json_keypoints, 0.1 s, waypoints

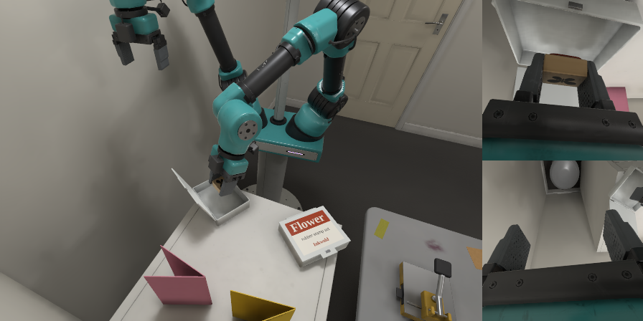R 528 -287 1311, 0 0 -100, 0 100 0, 94. L 654 -47 1051, 27 -21 -94, 60 80 -1, 43. Camera 1049 134 1550, -69 -22 -69, -30 95 0
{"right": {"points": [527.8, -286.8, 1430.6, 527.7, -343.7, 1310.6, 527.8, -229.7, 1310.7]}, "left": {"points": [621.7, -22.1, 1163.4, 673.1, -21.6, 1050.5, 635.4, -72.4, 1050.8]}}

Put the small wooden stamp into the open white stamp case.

{"right": {"points": [527.9, -286.8, 1430.7, 527.8, -343.8, 1310.6, 527.9, -229.8, 1310.7]}, "left": {"points": [621.6, -22.7, 1123.8, 670.0, -26.2, 1010.9, 638.2, -69.0, 1011.2]}}
